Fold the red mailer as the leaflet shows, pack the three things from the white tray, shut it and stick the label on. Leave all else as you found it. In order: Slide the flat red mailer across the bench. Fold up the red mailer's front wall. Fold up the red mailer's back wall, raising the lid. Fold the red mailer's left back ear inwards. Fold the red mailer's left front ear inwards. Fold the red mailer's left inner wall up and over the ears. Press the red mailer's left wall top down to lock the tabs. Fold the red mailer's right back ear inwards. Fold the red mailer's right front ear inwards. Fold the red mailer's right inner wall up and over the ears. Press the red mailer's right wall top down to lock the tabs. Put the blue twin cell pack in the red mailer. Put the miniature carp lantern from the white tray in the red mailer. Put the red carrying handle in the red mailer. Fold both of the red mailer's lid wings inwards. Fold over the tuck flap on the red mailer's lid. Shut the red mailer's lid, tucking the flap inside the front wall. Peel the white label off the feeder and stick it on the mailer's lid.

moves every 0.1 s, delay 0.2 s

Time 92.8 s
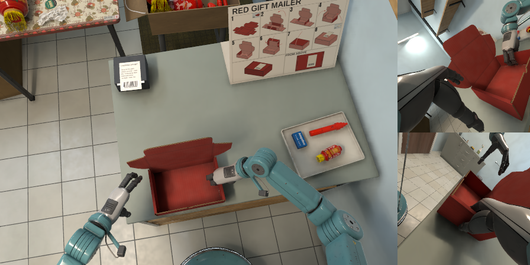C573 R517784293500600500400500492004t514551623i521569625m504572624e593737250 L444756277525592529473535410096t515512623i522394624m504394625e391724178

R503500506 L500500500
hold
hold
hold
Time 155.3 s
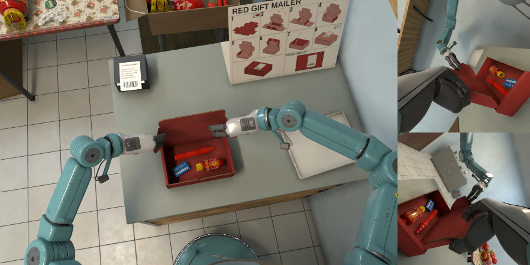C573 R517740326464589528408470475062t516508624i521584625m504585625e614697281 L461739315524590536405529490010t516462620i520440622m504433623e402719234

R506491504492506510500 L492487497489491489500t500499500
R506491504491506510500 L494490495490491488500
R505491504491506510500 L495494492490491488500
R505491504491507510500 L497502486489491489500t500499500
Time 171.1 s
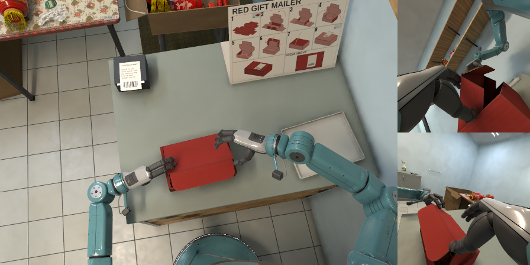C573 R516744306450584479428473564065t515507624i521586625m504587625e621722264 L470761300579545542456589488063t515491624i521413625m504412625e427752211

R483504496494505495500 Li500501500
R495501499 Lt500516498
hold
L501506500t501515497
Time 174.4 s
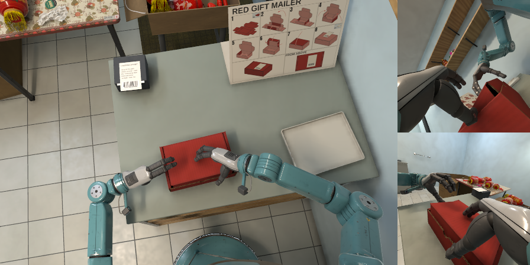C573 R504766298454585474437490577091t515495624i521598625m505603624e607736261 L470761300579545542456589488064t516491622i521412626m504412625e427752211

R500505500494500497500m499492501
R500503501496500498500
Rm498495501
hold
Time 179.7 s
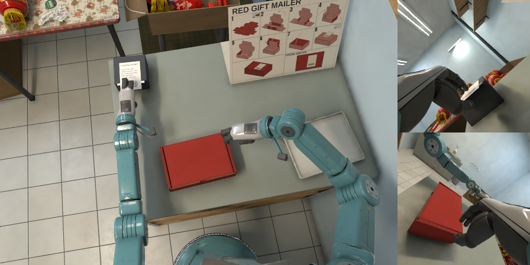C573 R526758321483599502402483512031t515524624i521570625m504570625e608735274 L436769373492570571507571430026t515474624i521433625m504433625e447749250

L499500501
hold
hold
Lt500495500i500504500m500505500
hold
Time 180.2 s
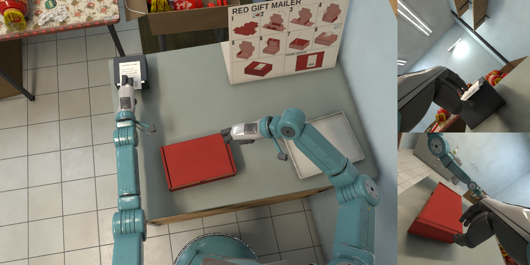C573 R526758321483599502402483512031t515524624i521570625m504570625e608735274 L435769375492570571507571430026t515474624i521433625m504433625e446745253

Lt500495500i500504500m500505500
Lt500496500i500505500m500505500
Lt500496500m500505500
Lt500496500i500505500m500506500
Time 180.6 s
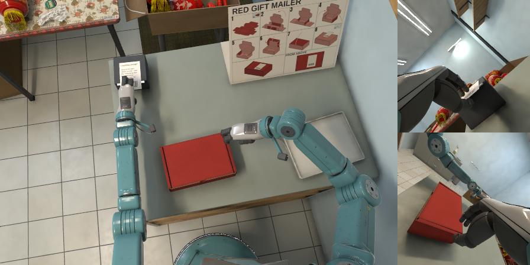C573 R526758321483599502402483512031t515524624i521570625m504570625e608735274 L435770375492570571507571430016t515469624i521437625m504438625e446745253

Lt500496500i500505500m500506500
Lt500496500i500505500m500503500
Lt500495500i500505500m500500499
Lt500500499i500505500
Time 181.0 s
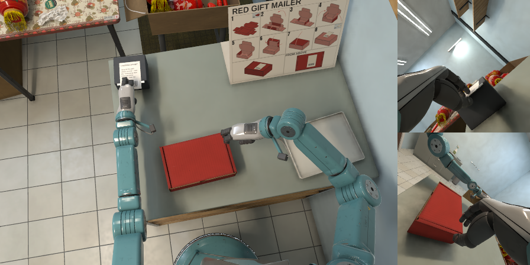C573 R526758321483599502402483512031t515524624i521570625m504570625e608735274 L435769375492570571507571430007t515466625i521443625m504443626e446745253

Lt500492497i500504498m500505498
Li500504498
hold
Lm501505498
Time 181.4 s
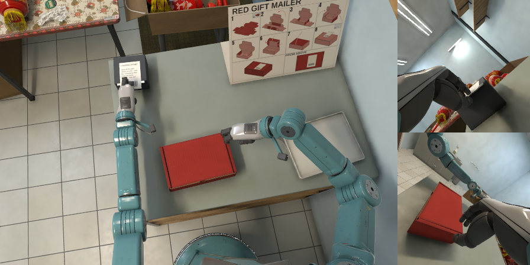C573 R526758321483599502402483512031t515524624i521570625m504570625e608735274 L435769375492570571507572431004t515464624i521446626m504444625e446745253

Lt501495499i499505498
Lt501494499i499506498
Lt501493498i499506497m500506498
Lt501492497i499507497
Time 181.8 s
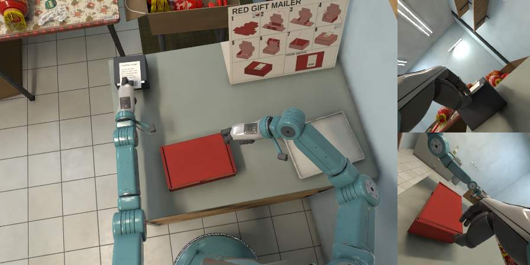C573 R526758321483599502402483512031t515524624i521570625m504570625e608735274 L435769375492570571507572431002t515462624i521446625m504444626e446745253

Lt501491497m500507497
Lt501491497i500507497
Lt501490497i500508497
Lm501508497
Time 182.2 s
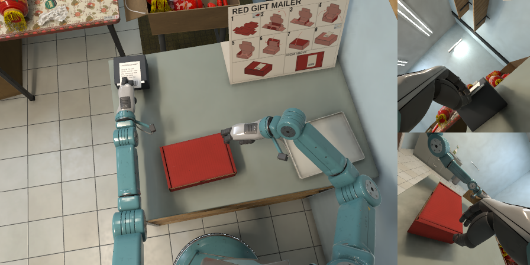C573 R526758321483599502402483512031t515524624i521570625m504570625e608735274 L435769375492570571507572431000t515461623i520446625m504445626e446745253

Lt501489496i499509496m501508496
Lt501489496i499510496m501509496
Lt501488495m500509495
Lt501487495i500511495e494498500
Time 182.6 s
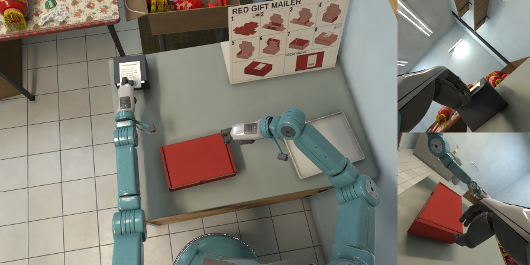C573 R526758321483599502402483512031t515524624i521570625m504570625e608735274 L435768375492569572507572431000t516460623i521446625m505445626e446745253

hold
Lt502486495i499512495m501510495e493499500
L501505500t502485494i498512495m501510495
Lt502484493i498513494m501511494e492499500
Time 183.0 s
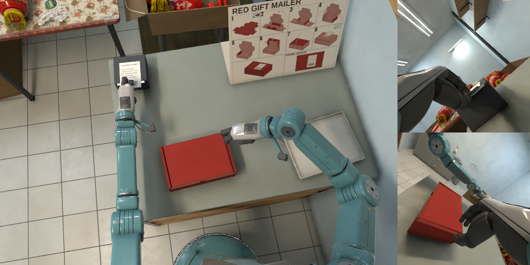C573 R526758321483599502402483512031t515524624i521570625m504570625e608735274 L435768375492569572507572431000t515460623i522447624m504445625e445745253

hold
Lt502482493i499515494e491497500
hold
Lt503481492i500516493m500512494e489496500
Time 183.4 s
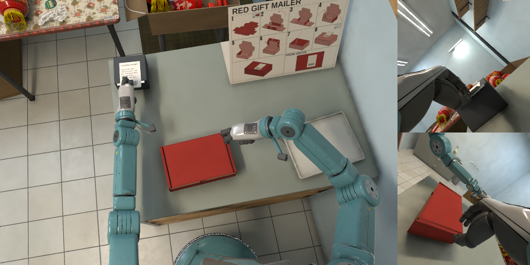C573 R526758321483599502402483512031t515524624i521570625m504570625e608735274 L435768375492569572507572431000t515459623i520447624m505446625e442745253

Lt504480491i501516492e486495500
L499502499t505479490i502517491m500513493
L499494497t505478490e481494497
L500485494e474493494
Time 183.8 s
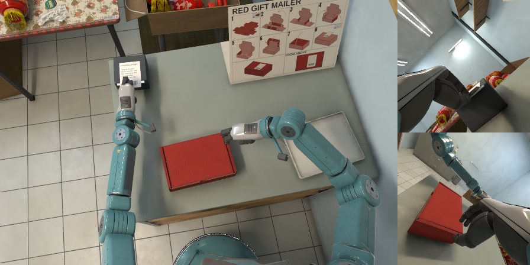C573 R526758321483599502402483512031t515524624i521570625m504570625e608735274 L435768376492569572507572431000t514459623i517448624m505446625e437743253

L502476489t503478490e471493492
L502471488e472491491
L502467487e472489491
L505466484
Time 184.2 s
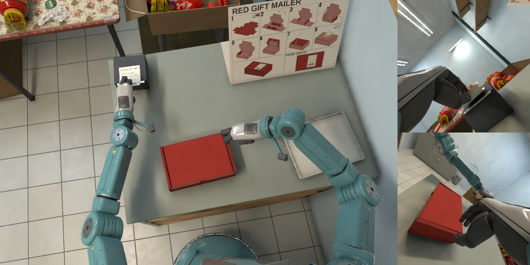C573 R526758321483599502402483512031t515524624i521570625m504570625e608735274 L436760372492570571508571430000t516458623i520449624m507449624e428741251

L511471479501500500500
L519480475503499501500
L529490470506498501500
L537496465507498501500e509525481
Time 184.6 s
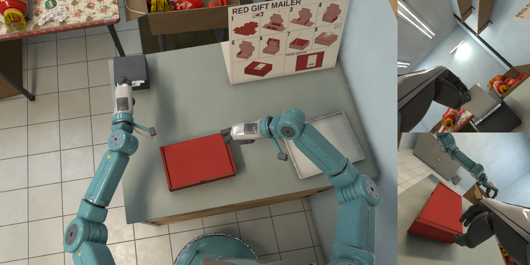C573 R526758321483599502402483512031t515524624i521570625m504570625e608735274 L439747364491569572508572431000t516458623i520449624m507449624e418738246

L541499463508498501500e513526481
L541500463508498501500e518526481
L541501463508497501500e521525482
L541501463507497501500m498511493
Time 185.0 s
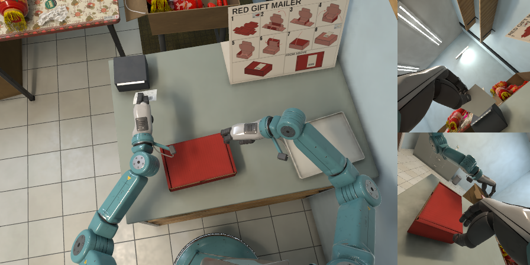C573 R526758321483599502402483512031t515524624i521570625m504570625e608735274 L455745349488561578508579439000t516458623i520449624m507449624e420747238

L541502463507498501500
L541503463506498502500m500510494e523517485
L541504463506498502500m502506497e522513488
L541505464505498501500e524513487
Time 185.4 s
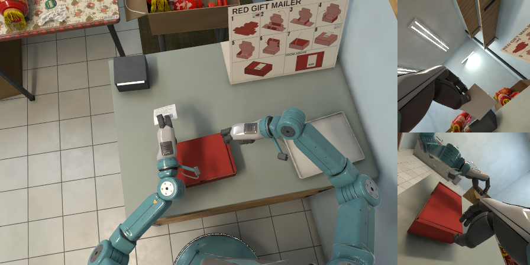C573 R526758321483599502402483512031t515524624i521570625m504570625e608735274 L472746333485553583509585448000t516458623i520449624m502450623e430758230

L541505464505498500500m500508495e528514485
L541505463505498501500e529513485
L541505463505498501500m501507496e529511485
L534504470504499501500
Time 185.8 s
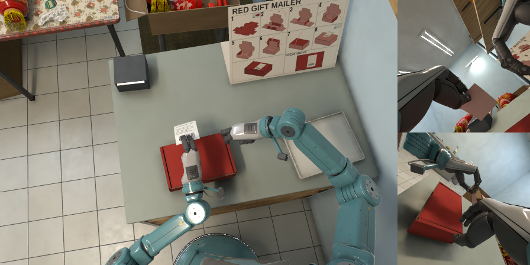C573 R526758321483599502402483512031t515524624i521570625m504570625e608735274 L490747316481546587509589455000t516458623i520449624m503450623e440764224

L518502484
L505501496501500500500
hold
hold
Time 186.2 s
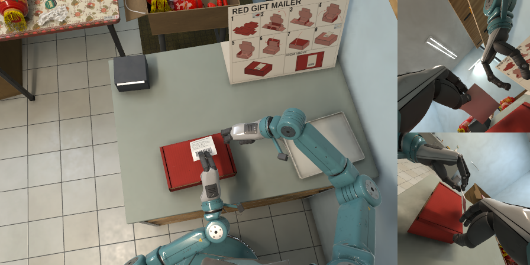C573 R526758321483599502402483512031t515524624i521570625m504570625e608735274 L501748306480542589509591459000t516458623i520449624m503450623e450767219

hold
L499509501
L499517502500499500500
L501519498
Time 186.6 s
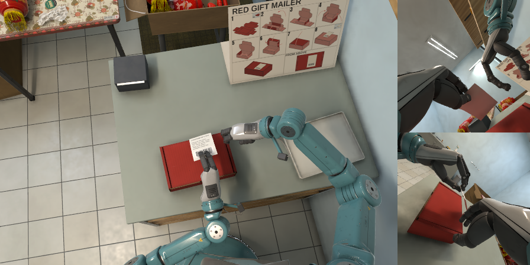C573 R526758321483599502402483512031t515524624i521570625m504570625e608735274 L501748306480541589509591460000t516458623i520449624m503450623e450767219

R497501499500499500500 L502518493t501478489i500516492
R480503496500498497500 L502518491
R462505492499496493500 L502518490
R453507490499495491500 L502517490
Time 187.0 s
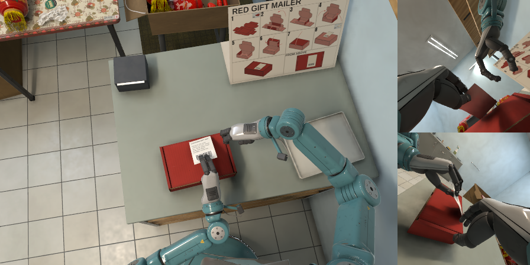C573 R524758320484599502402484511031t515524624i521570625m504570625e608735274 L501757304479541589510591460000t516458623i519448624m503450623e450767217

R453507490500495492500 L502517491
R460509491500496493500 L502514492
R468511492500497495500 L502511494t501478490i500517491
R482514494500498497500 L501506496
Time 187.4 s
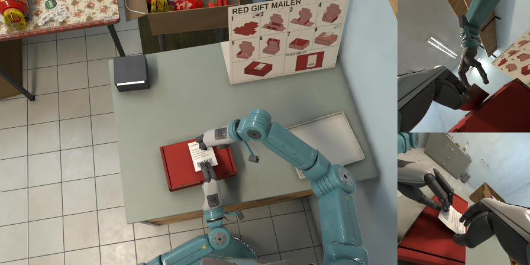C573 R505761316496600500400496504031t515524624i521570625m504570625e591735281 L502764300479541589510591460000t515458623i519448624m503450623e450768213

R494517495 L500502499499500500500i499516492
R500515497 L500500500i497513494
R501510498
R501510499
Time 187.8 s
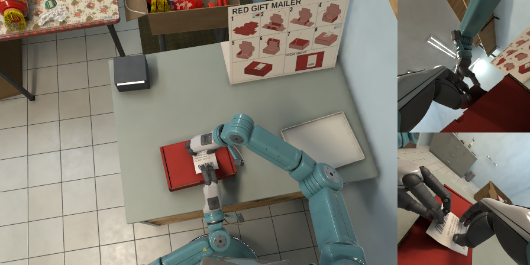C573 R499768314500600500400500501031t515524624i521570625m504570625e583736282 L503766299479542588510591459000t516459623i523449624m503449624e450769212

R501512499 Li501518491m502509495
Li502519490
Li501517491m501510494
R502510499t499499501 Lt501476489i498514493m500511494
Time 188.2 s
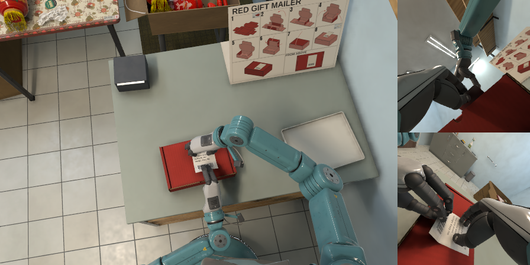C573 R499769314500600500400500501031t516524624i521570625m504570625e583737282 L503767299479542588509591459000t515459623i520450624m504449624e450769212

hold
Rm500501501 L500500500500500500500i497511495m501509495
Ri500500501 Li494506497
Lt501475488i494508496
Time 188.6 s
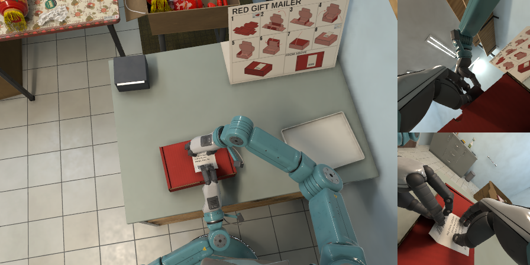C573 R499769314500600500400500501031t516524624i521570625m504569625e583737282 L502767299479542588510591459000t516460623i527451624m503450624e450769212

Lt502476489i496513494
Ri500501500 Li498515492m502510494
Rt499498500m501502501 L500500501500500500500i500517491
Rt498498500 Li502518490
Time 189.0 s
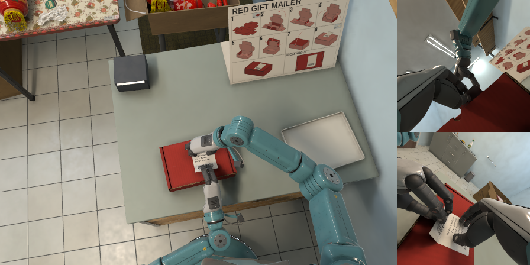C573 R499769314499600500400499501030t515524625i521569626m504569625e583737282 L503767299479543588509590458000t514459623i518449624m503448624e450769212

L499500500t503477489i502517490
Lt503478489i501515492
Lt502478489i499513493
Rm500503501 Li500514493
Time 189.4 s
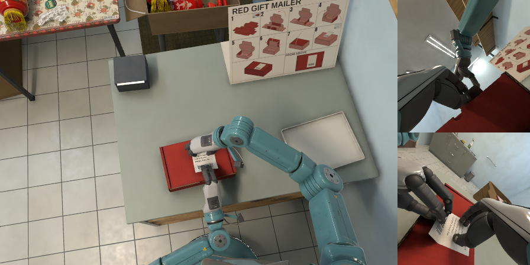C573 R499769314499600501400499502031t515524624i521569625m504569625e583737282 L503768299479543588509590458000t515459623i521450624m503449624e450769212

L499500501i502515492
Lt502479489
Ri500502500
L500500500i501513493
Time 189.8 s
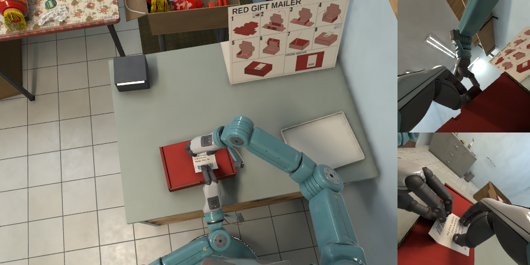C573 R499769314499600501400499502031t515524624i521569625m504569625e583737282 L503768299479543588509590458000t514459623i518450623m503449624e450769212

Lt501485493i501508496m501507496
Rt498498501 L500497500t500497498i501501500m500502499
L500494499501500500500t499504500i500496501m500499500
Lm500498500
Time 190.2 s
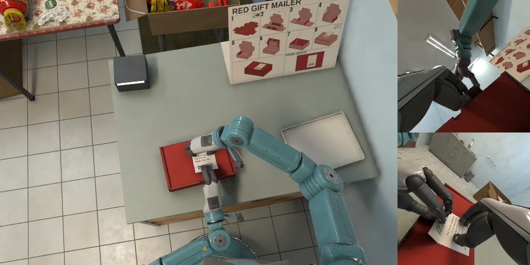C573 R499769314499600501400499502031t515524624i521570625m504569625e583737282 L503768299479543588509590458000t514460622i521450623m503449624e450769212

Rm499503501 L500497498t499502499i499495500m500497500
Lm500497500
Rt498497500i500500501 Lt499502500i500494501m500492501
Ri500499500 Lt500504500i501492501m500490501
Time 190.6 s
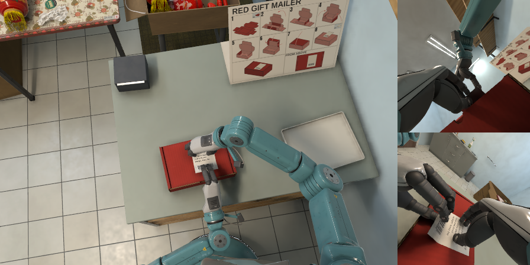C573 R499769313500600500400500502031t515524625i521571625m504570625e583737282 L503766299479542588509591459006t515468623i520445624m503447623e450769212

Lt500505501i501492501m500491501
Rm500503501 Li501495501m501495501
Lt500503501
hold
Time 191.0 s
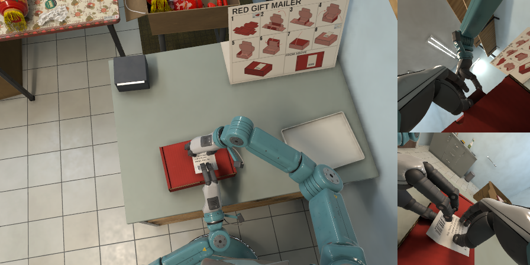C573 R498769313499600500400499501032t515523624i521570625m504570625e583737282 L503766299479542588509591459019t515471623i521437625m503437625e450769212

Rm501503502 L500501501t501503501
hold
Rt499498501 Lt501503501
hold
L500500501t501503501
